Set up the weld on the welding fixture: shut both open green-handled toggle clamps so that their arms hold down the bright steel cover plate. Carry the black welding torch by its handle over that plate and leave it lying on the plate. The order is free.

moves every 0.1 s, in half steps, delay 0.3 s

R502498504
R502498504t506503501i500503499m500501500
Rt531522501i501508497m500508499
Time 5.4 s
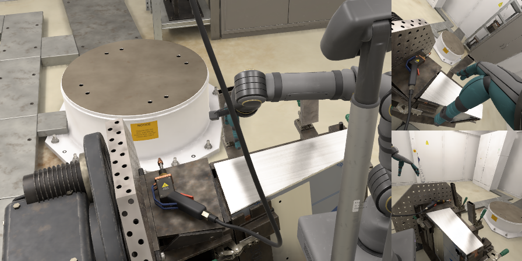C536 R519725559500600500484500599081t513490603i518589604m503590605e603690540

Rt548548489i503521488m500521494
Rt542569472i504526481m500528489
Rt509574460i504522481m500525486
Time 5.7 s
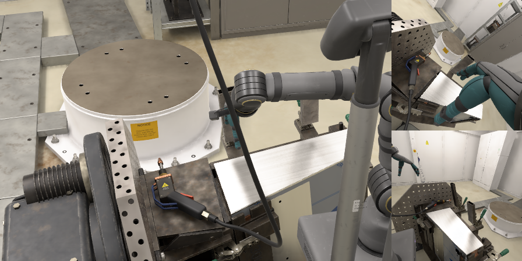C536 R519725559500600500484500599081t514490604i518590604m503590605e603690540

Rt487554468i502512488m500518487
Rt485527484i501504496m500508493
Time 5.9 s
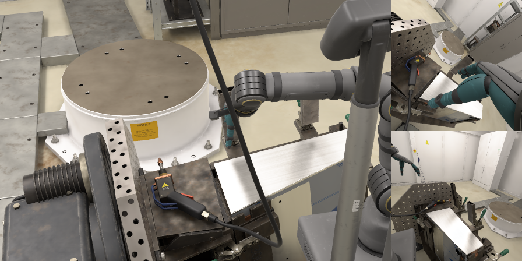C536 R519725559500600500484500599077t543509604i519598600m503599604e603690540

Ri500495504m500501499
Rt500494507i498459516m500474515
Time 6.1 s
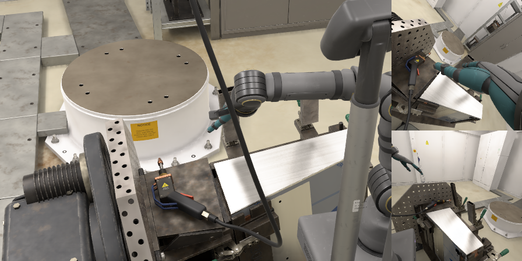C536 R519725559500600500484500599046t567557581i521614589m503618595e603690540

Rt495486514i496427498m501428510
Rt486478518i496429462m501413474
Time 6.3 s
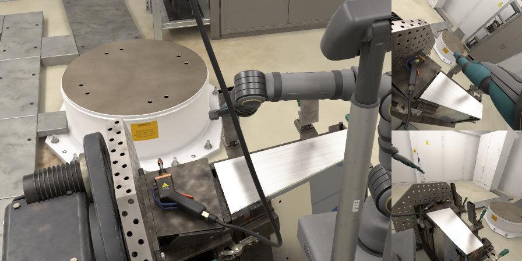C536 R519725559500600500484500599027t554582565i522617586m503626589e603690540

Rt479478514i497461454m501439452
Rt483485507
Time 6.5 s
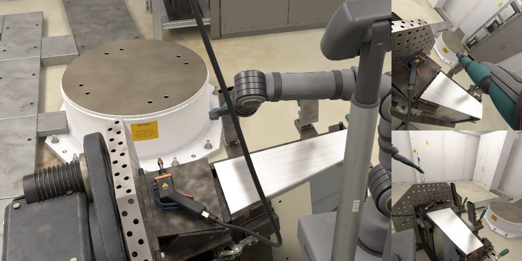C536 R519725559500600500484500599017t552583566i522605596m503619594e603690540

hold
Rt497497501i500500496m500500494
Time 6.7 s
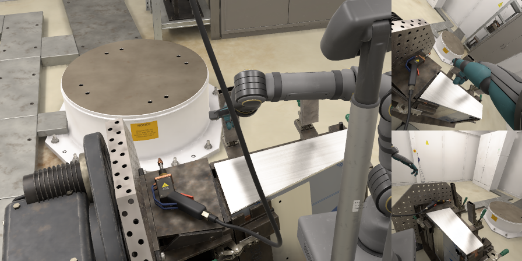C536 R519725559500600500484500599000t546571578i518543585m504555598e603690540

Rt499498501i500501497m500501496
R509502516t499498500
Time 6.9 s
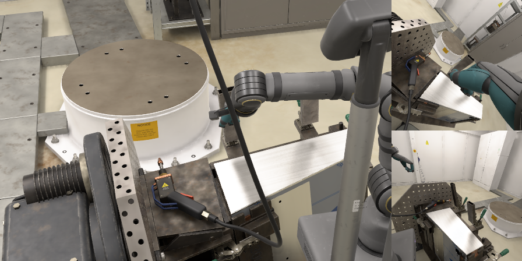C536 R519725559500600500484500599000t533559585i517535558m504533561e603690540

R517506539497502499500t500499500m500500498
R528512569496502497500t499499500
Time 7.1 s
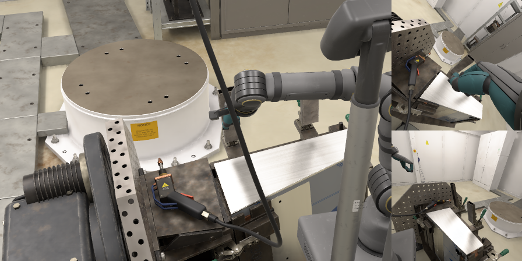C536 R519725559500600500484500599000t530557585i517534556m504533557e603690540

R537518598494504497500
R545520617493504495500
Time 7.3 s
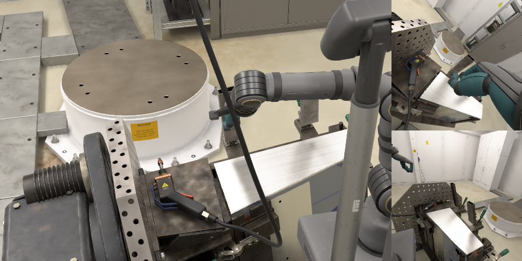C536 R519725559500600500484500599000t529556586i517535554m504534554e604690540

R551522627493506495500
R553522631493504495500
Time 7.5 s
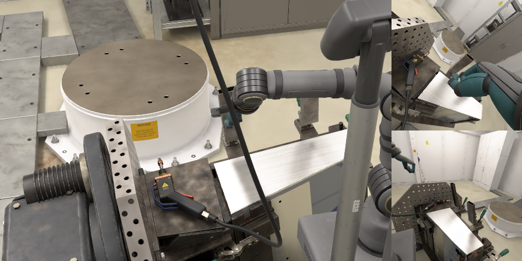C536 R521726564501600499484501599000t529555586i517535554m504534554e605690541

R554524632493504495500
R554526632493504495500
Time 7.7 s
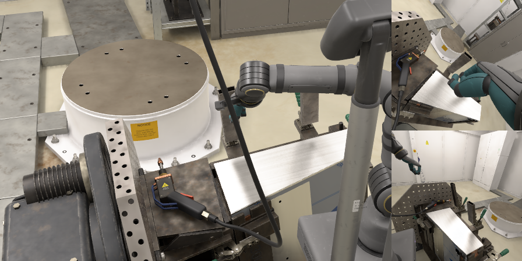C536 R524728572502600497485503599000t529555586i517535554m504534554e607690541

R555528631493506495500
R556532629493506495500
